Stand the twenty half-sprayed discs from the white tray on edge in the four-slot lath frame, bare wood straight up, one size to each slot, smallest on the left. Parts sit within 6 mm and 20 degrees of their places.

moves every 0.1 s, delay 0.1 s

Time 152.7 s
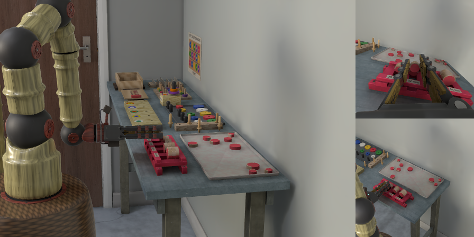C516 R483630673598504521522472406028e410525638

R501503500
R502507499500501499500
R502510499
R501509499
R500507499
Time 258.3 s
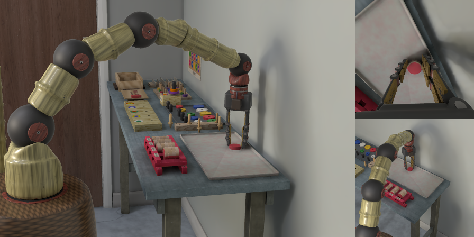C516 R555645696499600499596500472040e472539641

hold
R499499499500500500496
R500499498500500500490
hold
hold
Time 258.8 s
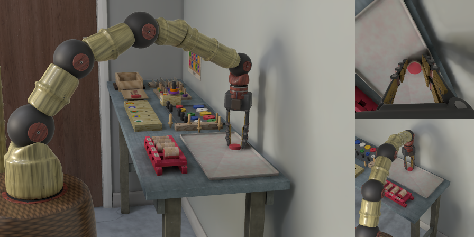C516 R555645696499600499596500472039e472540641

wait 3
R499492499
R498486498500498499500
R495482496500490496500
R490483493499479493500
R484483489497466489500
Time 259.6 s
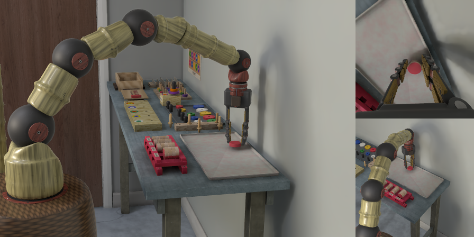C516 R554641695501600499597498478039e470537640

R480484486494456486500
R477485483491450485500
R477487482488449485500
R477488482485449485500
R476489483483450484500
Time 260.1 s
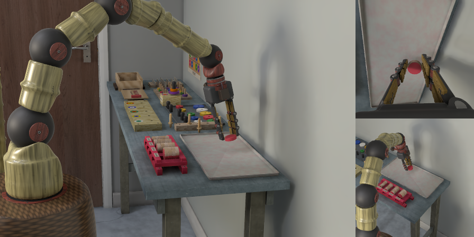C516 R544634688526596498583478552039e450520633

R476489482480451484500
R475490482478452484500
R476490482475454484500
R477491482474456484500
R477491482472458483500
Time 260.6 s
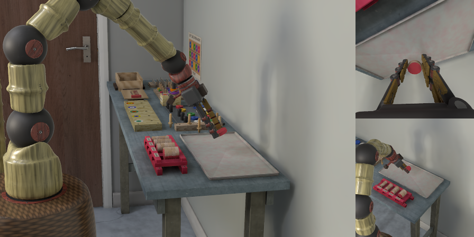C516 R532630680554584501506494600039e430511622

R477492481470460483500
R476491481468462482500
R476491481465463482500
R476492481463465481500
R476492481461466480500
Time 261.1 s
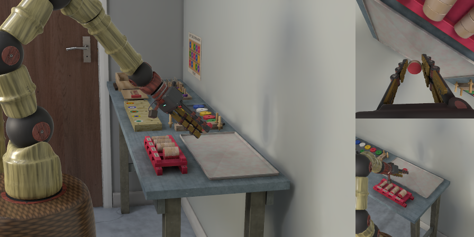C516 R520626671575566506448551568039e414510610

R475493480458468479500
R474493479456471479500
R474493480455474479500
R474493480454476479500e496499498
R474494479452478478500
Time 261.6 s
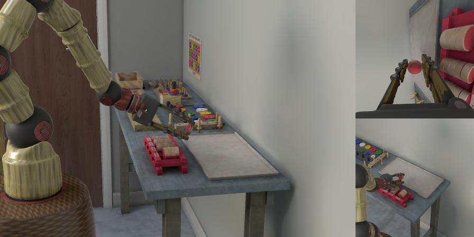C516 R506623661590543512459590482039e404512601

R473494478451481477500
R473497477450484477500
R473497477450487477500
R473498477450490477500
R474501478451492477500
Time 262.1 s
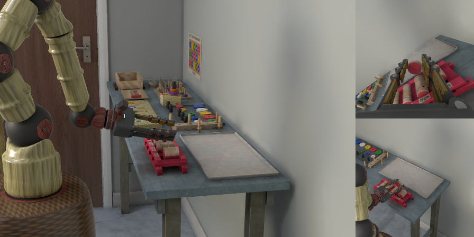C516 R493621651597519518507546411039e405512604

R478506481457495480500
R483511485467497485500
R491515490481499491500
R497516495
R500511497
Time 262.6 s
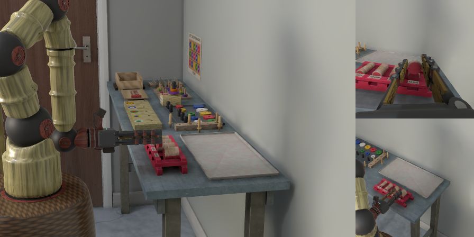C516 R482625643598502521521478405039e411520621

hold
hold
hold
R503502500
R505505501499500500500
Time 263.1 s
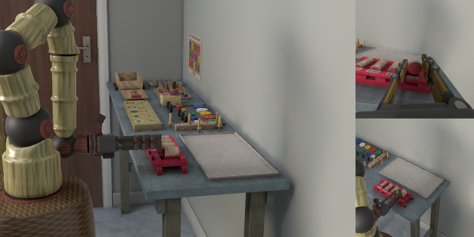C516 R482629642598502521521477405039e413523624

R505509500
R501510500
R499511499
R499509499
R500506499
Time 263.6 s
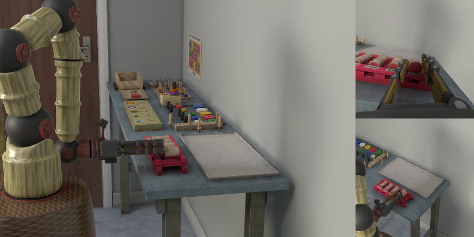C516 R484633643598502521521477405039e416528628

R500502498500500500510
R500500499500500500507
R500499499
hold
hold
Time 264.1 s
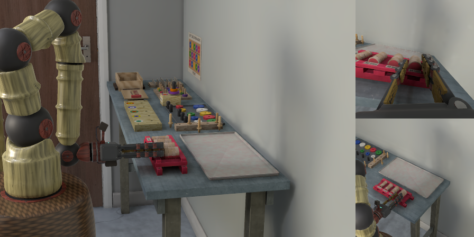C516 R484635643598502521521476405039e417530630

hold
hold
hold
R499493499
R499485499
R498474498
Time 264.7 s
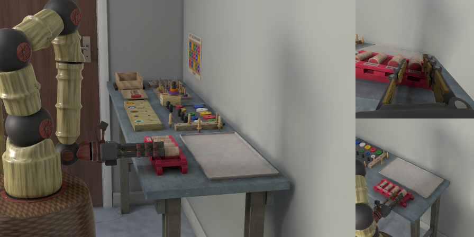C516 R484634643598502521521476405046e417529629

R497466497501500500529
R496458498
R494453498
R492455497e468471439
R491461496e467482431
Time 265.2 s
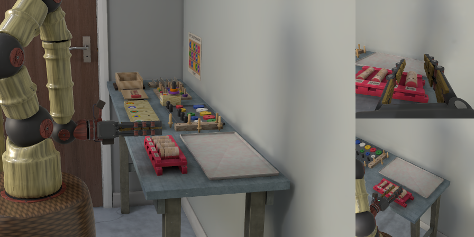C516 R482615643598502521521477405056e408513613

R492471497e475493444
R494481498e486497465
R497492500
R499496500
hold
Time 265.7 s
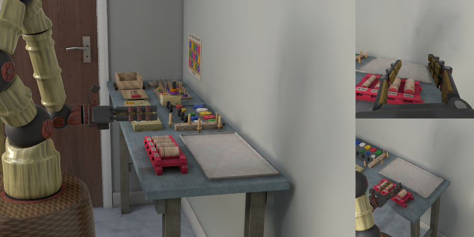C516 R479605642598502521521477405075e397508590

hold
hold
hold
hold
hold
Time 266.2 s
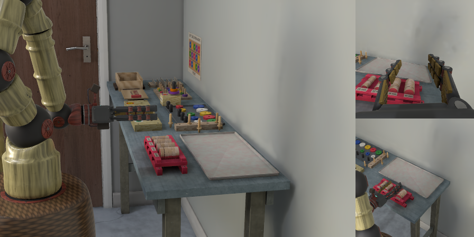C516 R479605642598502521521477405075e397508590

hold
hold
hold
hold
hold
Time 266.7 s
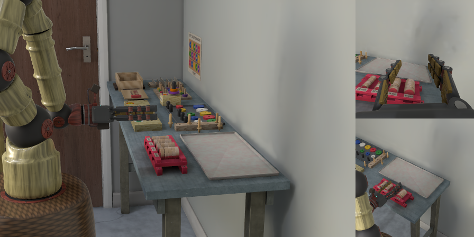C516 R479605642598502521521477405075e397508590

done
